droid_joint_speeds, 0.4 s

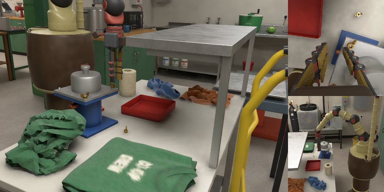R joints 21 31 31 78 0 39 -39, 627 -221 201, 0 0 -100, 32 -95 0, 38. Torso joints 364. Camera 1329 -1020 483, -54 78 -33, 82 57 3

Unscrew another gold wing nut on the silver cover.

[0.05, 0.15, -0.06, -0.16, 0.00, 0.07, -0.05, 0.71, 0.000]
